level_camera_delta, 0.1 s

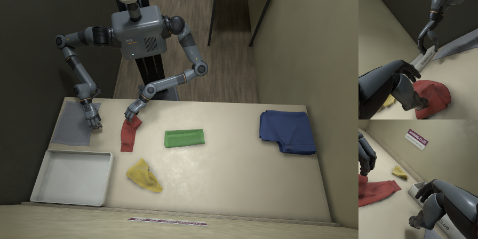R -547 1086 440, 13 93 -35, 29 -37 -88, 49, tips 16 14 123, 27 80 125, 6 80 125, -16 80 121. L -350 1118 499, -32 88 -34, 60 47 65, 56, tips 17 -10 124, 27 -83 125, 6 -83 125, -16 -83 121. Base. Camera 1196, -3 92 39, 100 4 0

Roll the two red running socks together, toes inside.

R500500500500500500501t500500500i500500500m500500500r500500500 L499500499500500500499t500499500i500501500m500500500r500501500 B500500500
